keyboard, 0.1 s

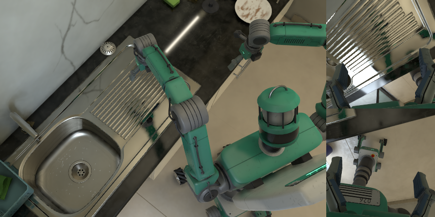R 388 1234 712, 0 100 0, 90 0 44, 116. L -22 1298 688, 0 100 0, 90 0 44, 116. Base. Camera 2353, 4 93 37, 100 -4 0

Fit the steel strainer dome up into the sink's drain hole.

R> d1 L> d1 B -1 -2 -3.2
